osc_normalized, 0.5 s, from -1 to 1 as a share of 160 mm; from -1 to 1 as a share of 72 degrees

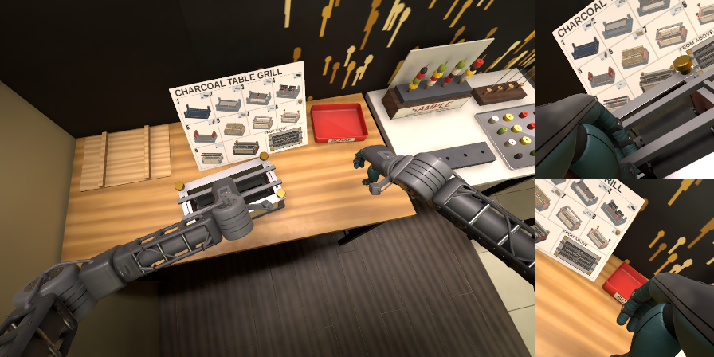R 519 -264 193, 0 0 -100, 98 18 0, 36, tips 15 21 125, 24 72 125, 7 72 125, -10 41 66. L 465 107 117, 5 -1 -100, -90 -44 -4, 7, tips 15 -36 124, 24 -57 126, 6 -58 125, -11 -43 56. Base. Head 1 66. Camera 219 1 825, 40 0 -91, 1 -100 0

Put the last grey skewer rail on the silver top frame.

[0.000, 0.000, 0.000, 0.000, 0.000, 0.000, 0.25, 0.000, 0.000, 0.000, 0.000, 0.000, 0.000, 0.000, 0.000, 0.000, 0.000, 0.000, 0.000, 0.000, 0.000, 0.000, 0.000, 0.000, 0.000, 0.55, -0.021, 0.148, 0.039, 0.012, -0.111, 0.019, 0.001, -0.104, 0.026, -0.003, 0.010, 0.023, 0.000, 0.000, 0.000, 0.000, 0.000]
